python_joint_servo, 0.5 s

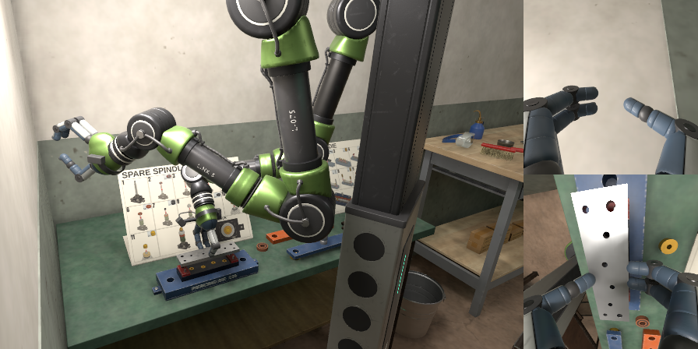R joints -34 7 75 43 -102 66, 342 64 865, -11 7 -99, 85 -50 -13, 38, tips 0 -28 128, 12 28 130, -12 28 130. L joints 18 -20 139 1 -66 -1, 512 356 1234, 96 29 4, 4 1 -100, 32, tips 0 25 129, 12 -24 131, -12 -24 131. Torso joints 790. Base. Camera -244 798 1489, 46 -81 -37, -86 -51 4
right.servo_j([-0.593, 0.124, 1.301, 0.752, -1.787, 1.150])
right.gripper.move(0.038)
right.move_thumb(0.000, -0.028, 0.128)
right.move_index(0.012, 0.028, 0.130)
right.move_middle(-0.012, 0.028, 0.130)
left.servo_j([0.311, -0.355, 2.422, 0.010, -1.153, -0.015])
left.gripper.move(0.032)
left.move_thumb(0.000, 0.025, 0.129)
left.move_index(0.012, -0.024, 0.131)
left.move_middle(-0.012, -0.024, 0.131)
torso.move(0.790)
base.move(0.000, 0.000, 0.000)

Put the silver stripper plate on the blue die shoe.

right.servo_j([-0.585, 0.138, 1.253, 0.741, -1.768, 1.122])
right.gripper.move(0.023)
right.move_thumb(0.000, -0.007, 0.115)
right.move_index(0.012, 0.014, 0.125)
right.move_middle(-0.012, 0.014, 0.125)
left.servo_j([0.311, -0.356, 2.422, 0.010, -1.151, -0.015])
left.move_index(0.012, -0.024, 0.130)
